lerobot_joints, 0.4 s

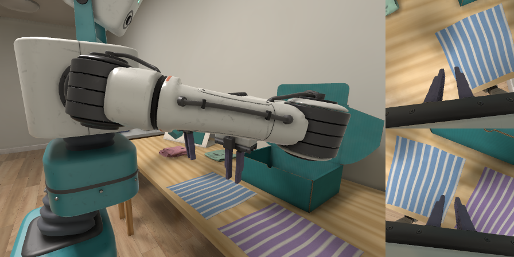R joints 78 35 -82 107 -103 86 56, 454 -101 107, 10 11 -99, 26 -96 -8, 26. L joints 77 45 -81 112 -101 86 55, 444 155 109, 10 -10 -99, -19 -98 8, 26. Torso joints 375. Base. Camera 3 -558 405, 52 83 -20, 85 -53 0
{"right_j1.pos": 77.8, "right_j2.pos": 35.2, "right_j3.pos": -81.8, "right_j4.pos": 106.6, "right_j5.pos": -102.5, "right_j6.pos": 86.3, "right_j7.pos": 55.6, "right_grip.pos": 20, "left_j1.pos": 77.1, "left_j2.pos": 45.0, "left_j3.pos": -80.7, "left_j4.pos": 111.8, "left_j5.pos": -101.2, "left_j6.pos": 86.0, "left_j7.pos": 55.5, "left_grip.pos": 20, "t1.pos": 375.1, "forward.pos": 0.0, "left.pos": 0.0, "turn_left.pos": 0.0}

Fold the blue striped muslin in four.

{"right_j1.pos": 77.5, "right_j2.pos": 36.2, "right_j3.pos": -83.2, "right_j4.pos": 110.5, "right_j5.pos": -103.0, "right_j6.pos": 85.9, "right_j7.pos": 44.0, "right_grip.pos": 20, "left_j1.pos": 76.7, "left_j2.pos": 45.5, "left_j3.pos": -82.0, "left_j4.pos": 115.8, "left_j5.pos": -102.1, "left_j6.pos": 85.9, "left_j7.pos": 45.1, "left_grip.pos": 20, "t1.pos": 375.1, "forward.pos": -0.1, "left.pos": 0.0, "turn_left.pos": 0.0}
